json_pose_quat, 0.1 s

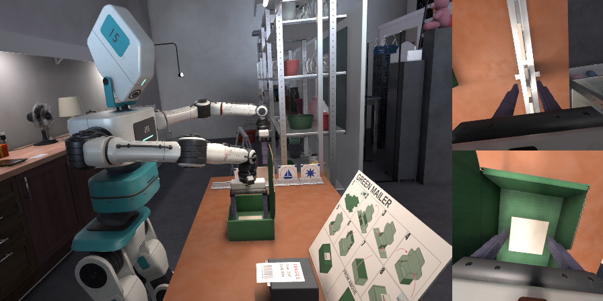R 500 32 18, 0 0 -100, -100 -1 0, 105. L 575 460 138, 0 0 -100, -2 100 0, 50. Base. Camera 550 -1011 552, -11 97 -23, 99 10 -8
{"right": {"position": [0.500, 0.032, 0.018], "rotation": [0.001, 0.712, -0.703, 0.000], "gripper": 0.105}, "left": {"position": [0.575, 0.460, 0.138], "rotation": [0.000, -0.011, 1.000, 0.002], "gripper": 0.050}, "base": [0.000, 0.000, 0.000]}

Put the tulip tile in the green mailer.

{"right": {"position": [0.499, 0.031, 0.022], "rotation": [0.001, 0.711, -0.703, 0.001], "gripper": 0.111}, "left": {"position": [0.578, 0.461, 0.110]}}
